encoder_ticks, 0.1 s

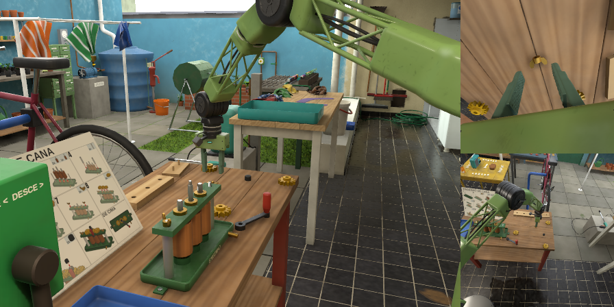R joints 15 66 71 0 43 -123, 1020 -260 52, -1 0 -100, 95 31 -1, 52. Torso joints 775. Base. Camera 128 745 524, 60 -74 -29, -78 -63 0
2220,2794,2859,2042,2542,652,52,775,0,0,2048

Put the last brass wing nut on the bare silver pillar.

2221,2804,2853,2046,2534,627,52,775,0,0,2048
